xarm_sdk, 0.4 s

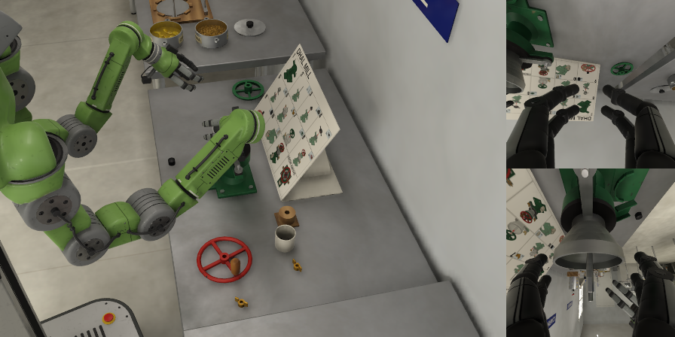R 613 62 218, 20 73 -66, -96 27 0, 126, tips 19 -72 147, 18 73 147, -18 73 147, -18 -73 146. L 595 289 248, 70 -6 -71, 8 100 0, 34, tips 18 25 146, 18 -25 146, -18 -25 147, -18 25 147. Base. Camera 86 -1045 1290, 33 62 -71, 89 -47 1
right.set_servo_cartesian([613.0, 62.5, 218.2, 179.9, 49.0, -105.6])
right.set_gripper_position(850)
right.move_thumb(18.7, -72.5, 147.2)
right.move_index(18.4, 73.3, 146.6)
right.move_middle(-18.4, 72.6, 146.8)
right.move_ring(-18.4, -73.1, 146.5)
left.set_servo_cartesian([594.9, 288.7, 248.2, 179.7, 44.9, 174.9])
left.set_gripper_position(227)
left.move_thumb(18.5, 24.8, 146.3)
left.move_index(18.4, -24.9, 146.3)
left.move_middle(-18.4, -25.1, 146.6)
left.move_ring(-18.4, 25.0, 146.6)
base.move(0.0, 0.0, 0.0)

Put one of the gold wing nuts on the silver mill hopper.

right.set_servo_cartesian([603.0, -0.7, 234.9, 179.8, 49.0, -105.5])
right.set_gripper_position(829)
right.move_thumb(18.7, -68.0, 146.6)
right.move_index(18.4, 67.3, 146.6)
right.move_middle(-18.4, 67.7, 146.8)
right.move_ring(-18.4, -67.1, 146.4)
left.set_servo_cartesian([594.8, 288.8, 248.2, 179.6, 44.9, 174.9])
left.set_gripper_position(232)
left.move_thumb(18.5, 25.6, 147.0)
left.move_index(18.4, -25.2, 146.3)
left.move_middle(-18.4, -25.4, 146.7)
left.move_ring(-18.4, 25.4, 146.6)
base.move(0.0, -0.1, 0.0)
